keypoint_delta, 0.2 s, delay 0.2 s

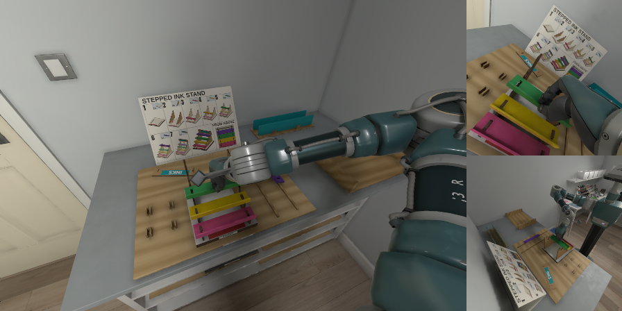R -51 422 357, -14 99 4, -43 -10 90, 0, tips 15 39 124, 20 52 126, 6 51 125, -10 41 57, -20 39 54. Base. Head -21 40. Camera 560, 0 64 77, 100 0 0

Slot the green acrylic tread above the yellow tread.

R493502496511502506511502505t505533483i499482492m498486491r500500499l501500500 B500500500 E500500
